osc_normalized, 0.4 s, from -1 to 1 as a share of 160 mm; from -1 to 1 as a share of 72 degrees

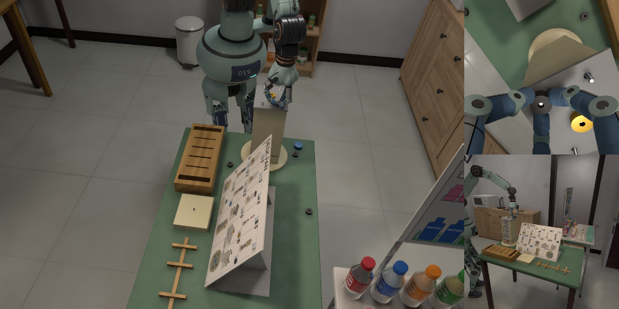R 532 -115 314, 1 -1 -100, -100 3 -1, 18, tips 0 -16 146, 14 8 145, -16 9 146. Base. Camera 1316 -690 1041, -62 32 -72, 44 90 3

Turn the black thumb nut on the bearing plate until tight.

[0.005, 0.007, 0.007, -0.004, 0.004, 0.257, 0.70, 0.000, -0.072, 0.022, 0.081, 0.047, 0.037, -0.066, 0.065, 0.032, 0.000, 0.000, 0.000]
